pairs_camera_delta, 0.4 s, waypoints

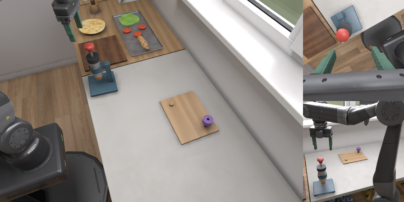R -284 -262 779, 2 61 79, -7 79 -61, 76. Base. Camera 792, -2 -61 -79

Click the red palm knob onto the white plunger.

done
